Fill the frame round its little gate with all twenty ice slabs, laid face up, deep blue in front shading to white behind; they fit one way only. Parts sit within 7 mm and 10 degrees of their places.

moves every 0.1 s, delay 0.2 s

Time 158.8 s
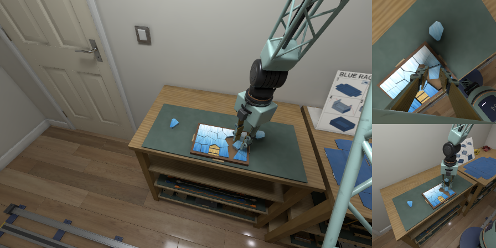C548 R565653363500600500546500411039e562462312

hold
hold
hold
R500500500500500500510
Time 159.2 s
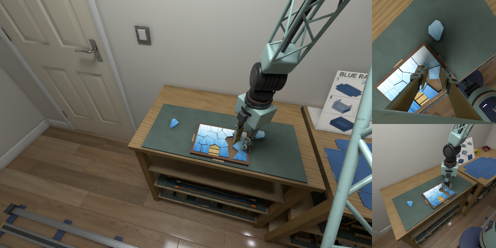C548 R565654363500600500546500411039e562463313

R500500500500500500505
hold
hold
R500496500
R500489500
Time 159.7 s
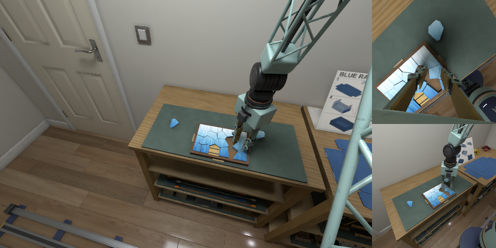C548 R565654363500600500546500411049e562463313

R505483503500501500516
R513482509500502500500
R527487518499505500500
R543495528499508500500
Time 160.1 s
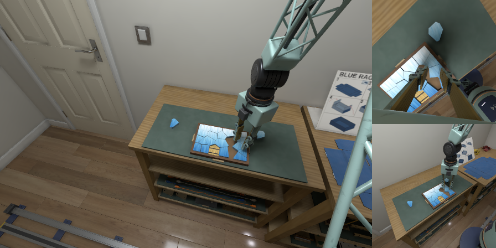C548 R567649364500600501545501411044e563460308

R551503534499509500500
R550508533500508500500
R540508526501507499500
R528506518501505498500
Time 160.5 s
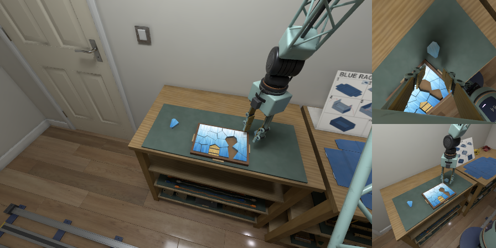C548 R584648375499600499535499406061e575465315

R515502510
hold
R502500501501501498500
R500500500
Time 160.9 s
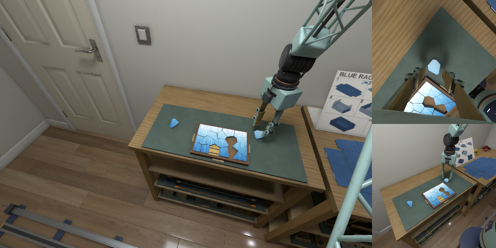C548 R594649382499600499530499405061e579468318

R500500500501500499500
hold
hold
hold
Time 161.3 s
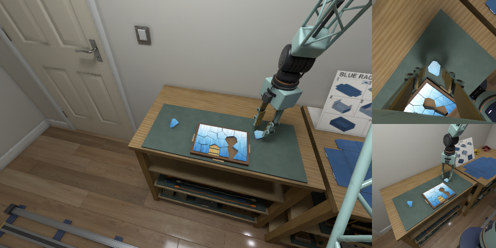C548 R594649382500600500529500404061e579467318

R500510500
R500519501
R500521501
R500515500
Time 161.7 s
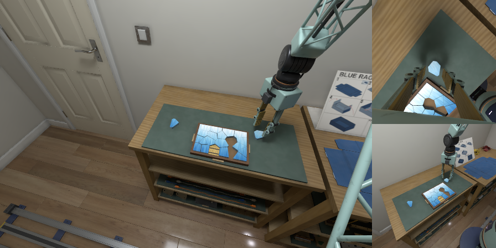C547 R594652382500600500529500404061e579469321

R500507499
R500504500
hold
R500500500500500500482
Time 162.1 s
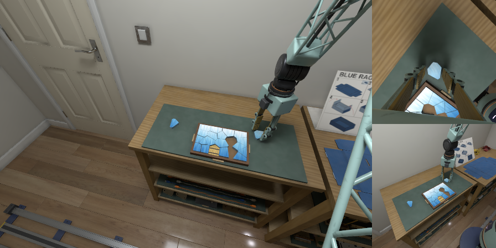C548 R594657382500600500529500404061e580472323

hold
hold
hold
hold
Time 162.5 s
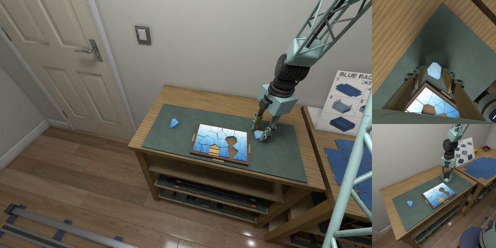C548 R594657382500600500529500404052e580472323

hold
R500500500500500500493
R500500500500500500504
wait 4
R500488500
R498477500
R491471497500498500500
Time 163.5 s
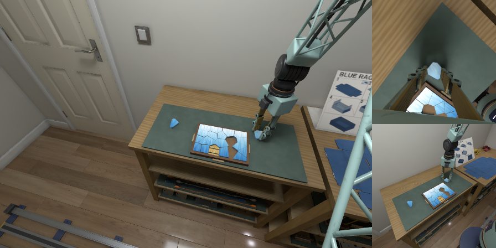C548 R594656382500600500529500404048e579471322

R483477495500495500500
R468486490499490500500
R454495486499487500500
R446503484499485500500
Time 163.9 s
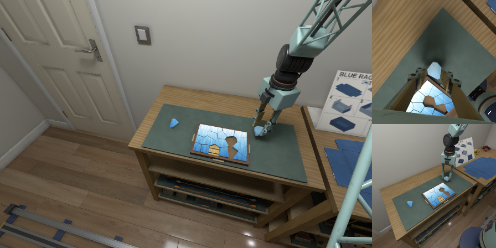C548 R589647381500600501534501406048e574464314

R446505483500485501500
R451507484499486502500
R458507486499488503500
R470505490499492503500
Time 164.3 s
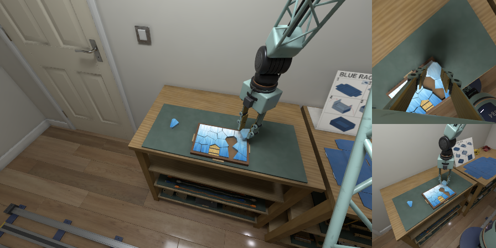C548 R568648374503600501553499415048e560462312

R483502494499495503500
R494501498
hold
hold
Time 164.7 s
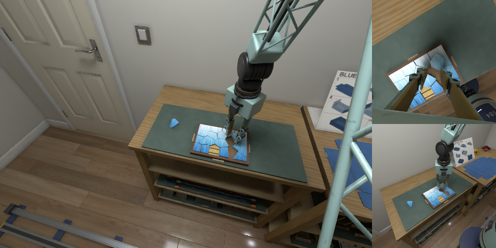C548 R557649370501600500562499422043e556462312

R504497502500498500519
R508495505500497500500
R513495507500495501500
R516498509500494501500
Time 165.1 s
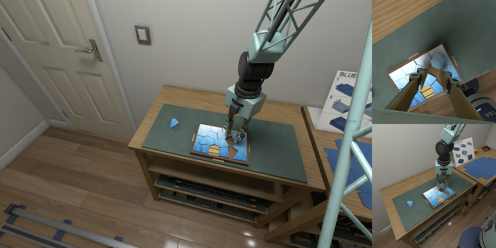C548 R558649371501600500564500423048e557462312

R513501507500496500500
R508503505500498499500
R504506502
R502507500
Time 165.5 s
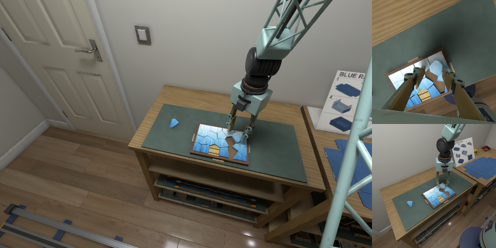C548 R563648374499600499568500427062e561463314

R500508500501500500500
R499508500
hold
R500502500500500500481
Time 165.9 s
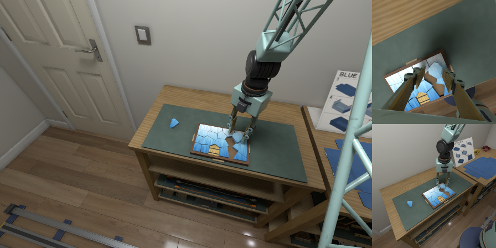C548 R564651374500600500569500427062e561464316

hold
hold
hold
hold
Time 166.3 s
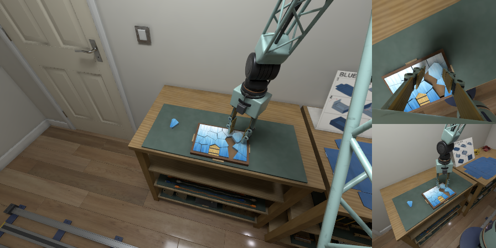C548 R564652374500600500569500427056e561465316

hold
hold
R500500500500500500493
R500500500500500500504
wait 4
R500489500
R499480499
R493483495500502500500
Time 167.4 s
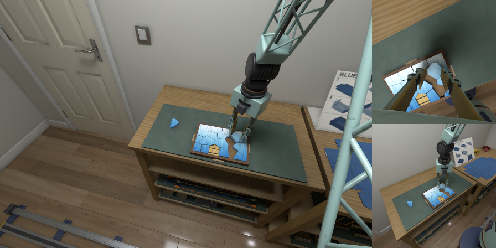C548 R564651374500600500569500427048e561464315

R486497493500505500500
R483507493499506500500
R485510494499505500500
R492509496
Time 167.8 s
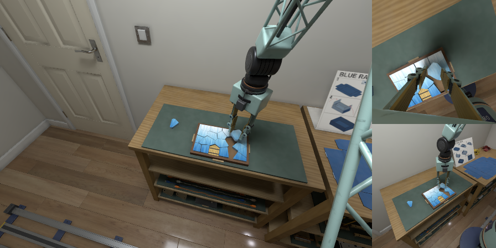C548 R560647372500600500565500424048e558461312

R497506498500501501500
hold
R500501500
hold
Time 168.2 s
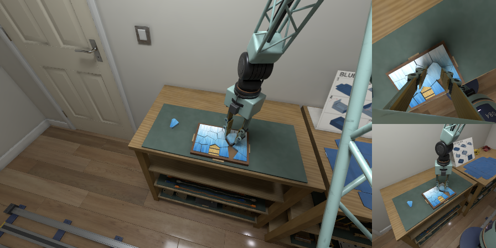C548 R557650371500600500562500422048e557463313

hold
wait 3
R499501499
R498501498500500499500
R499502498
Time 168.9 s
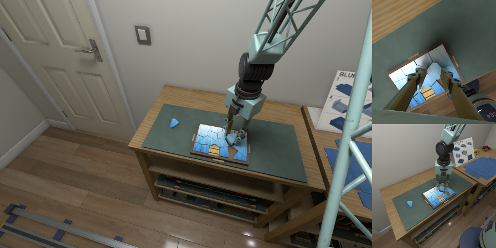C548 R557651371500600500562500422048e557463314

R499503499
R500507500
R500509501
R501507502
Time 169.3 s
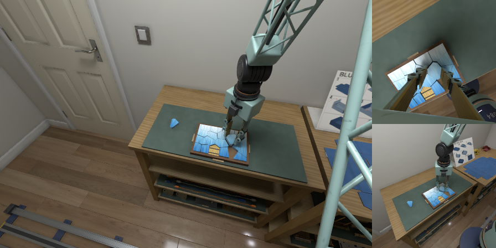C548 R556652370500600500562500422048e556463315

R501504503
hold
hold
hold
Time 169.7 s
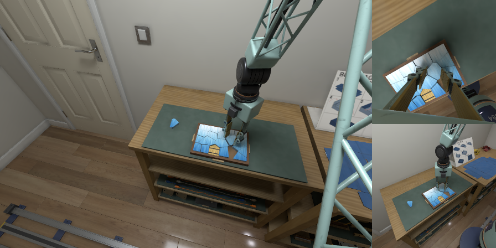C548 R557654371500600499562499422048e556465317

R500500500501500500510
R500500500501500500506
hold
hold
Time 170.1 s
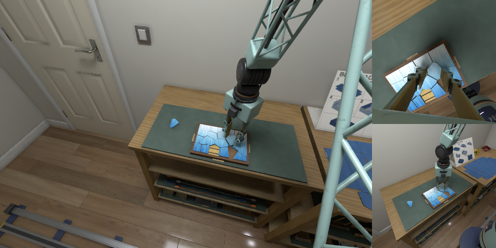C548 R557654371500600500562500422056e556465317

R500499500
R500492500
R498485501
R491482504
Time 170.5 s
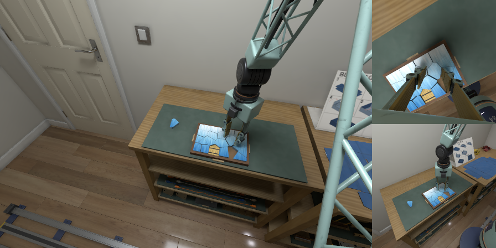C548 R557653371500600501562500422055e556464315

R480485510499499500503
R463491517499498500500
R448497524500497500500
R439501528500497500500
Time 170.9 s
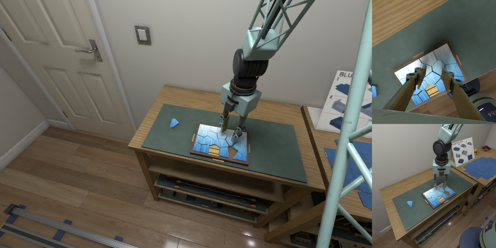C548 R548647375501600500563500423058e551462313

R437501529500497501500
R436501529500497502500
R436503529501497502500
R436505530501497502500
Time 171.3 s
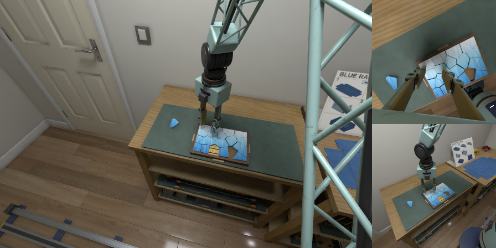C548 R523647386502600499567498425058e536468319

R437506529501497503500
R443506526501497503500
R451504522
R464502516502498502500
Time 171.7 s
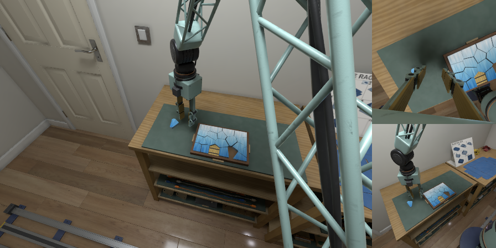C548 R497649398502600499570497428058e521476326

R478501510
R490501505
R498500502501500503500
hold
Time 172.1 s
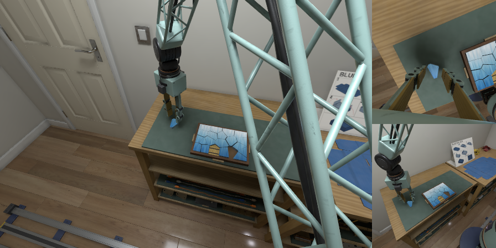C548 R486650403502600500571498430058e515480328

hold
hold
hold
hold
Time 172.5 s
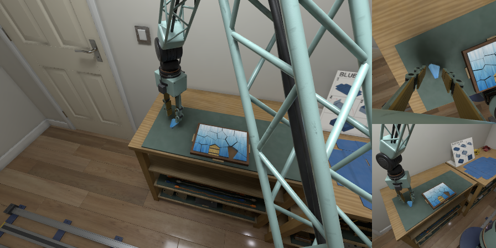C548 R487650403500600500571500430058e516479328

R499510501
R499519501
R500521501
R500515500
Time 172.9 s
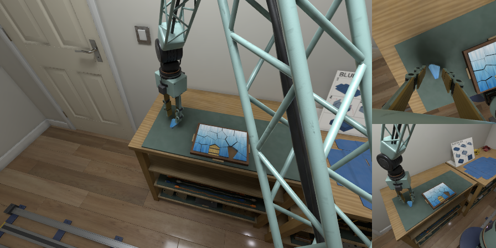C548 R486653403500600500571500430058e515481330

R500507500
R500504500
hold
R500500500500500500482
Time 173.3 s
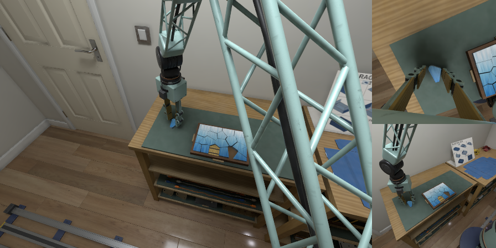C548 R486657404500600500571500430058e515483332

hold
hold
hold
hold
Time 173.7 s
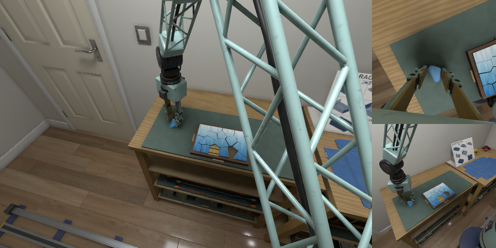C548 R486657404500600500571500430045e515483332

hold
R500500500500500500493
R500500500500500500504
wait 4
R500489500
R501477499
R508471495
R517477489
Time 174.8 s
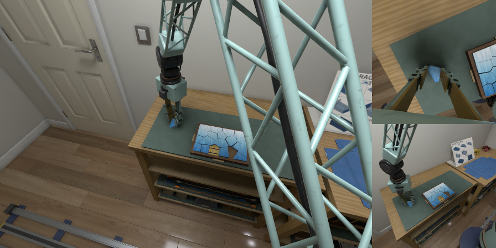C548 R486655403500600500571500430045e516481329

R531487479499499500500
R542494471499498500500
R550499466
R552500464499499499500
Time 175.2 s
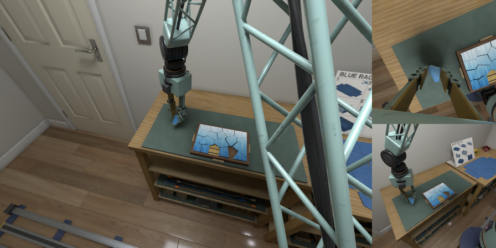C548 R498647396499600501572501431045e524472322

R553500464499498498500
R552501464498498498500
R552502464498498498500
R553504464
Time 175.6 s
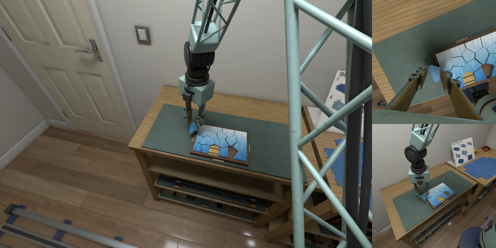C548 R517647382498600502574502432045e536465314

R553505464498499498500
R552506464498499498500
R547505468499498498500
R540503473
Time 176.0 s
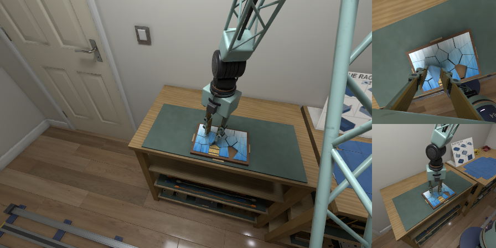C548 R539648367498600501575502434045e548460309

R528502480
R518501487
R508502495
R503503499
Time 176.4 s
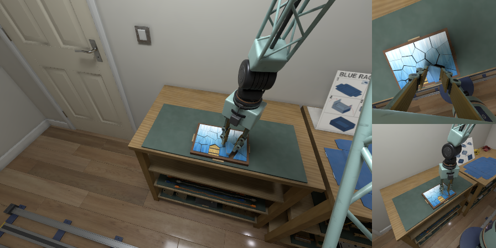C548 R554650357498600502576502435045e556458306

R500503501499499499500
hold
hold
hold
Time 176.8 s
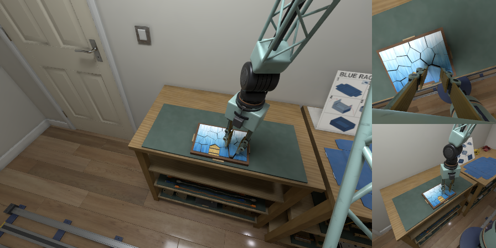C548 R555650356500600500576500436045e556459307

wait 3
R500502500
R500504500
R500508500
R500510500
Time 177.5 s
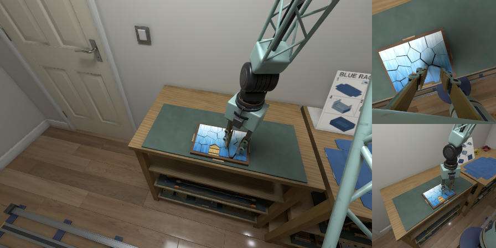C548 R555651356500600500576500436045e556459307

R500508501
R500504500
hold
hold
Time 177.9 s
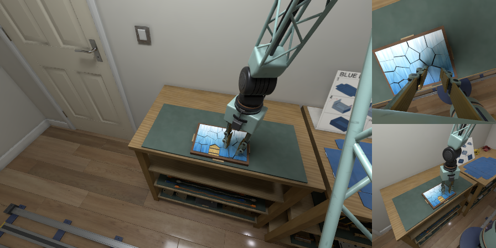C548 R555654356500600500576500436045e556461311

hold
R500500501500501500510
R500500500500501500505
R500500500500500500500
hold
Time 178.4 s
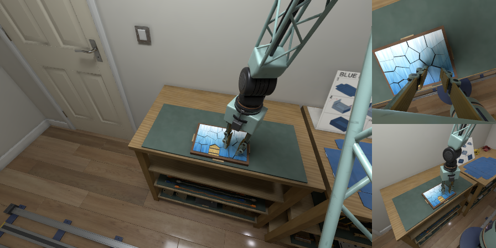C548 R555654356500600500576500435049e556461311

R500499500
R500492500
R500485500500500500540
R500482500500500500540
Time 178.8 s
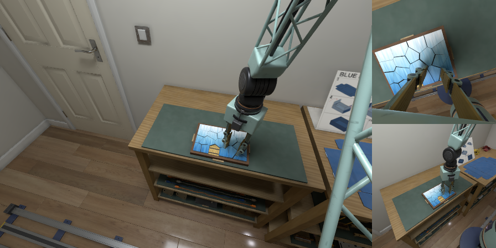C548 R555654356500600500576500435050e556460309

R498483502500500500540
R491476506499500500540
R483467511499500500540
R475464517500500500540
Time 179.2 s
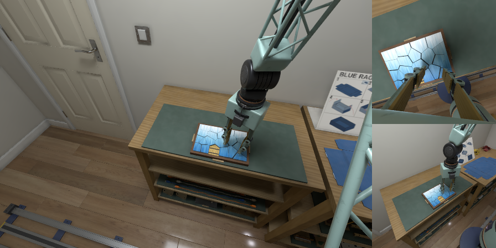C548 R554647357500600500576500435075e555456302

R472468519500500500540
R476477517499500500540
R483486512499500501540
R491495507500500501537
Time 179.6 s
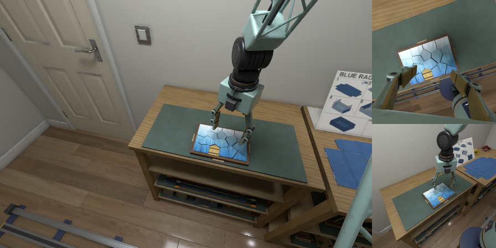C548 R544631364501600500576499435139e550452294

R497499502
hold
hold
hold
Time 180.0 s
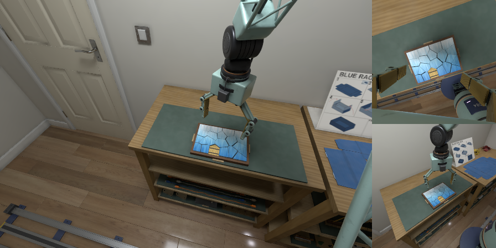C548 R541630366501600500576499435176e549452294

hold
hold
hold
hold
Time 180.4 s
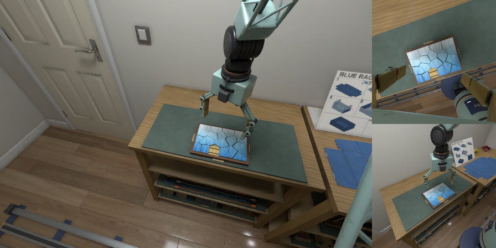C548 R541630366500600500576500435176e549452294

hold
hold
hold
hold
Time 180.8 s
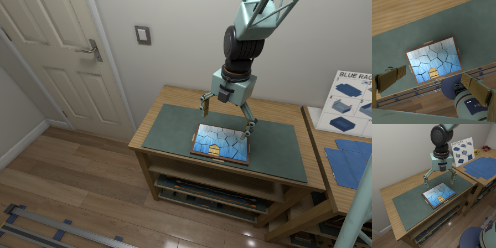C548 R541630366500600500576500435176e549452294

hold
hold
hold
hold
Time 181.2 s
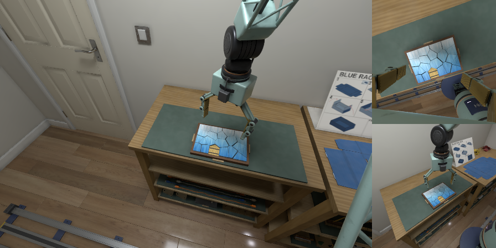C548 R541630366500600500576500435176e549452294

done
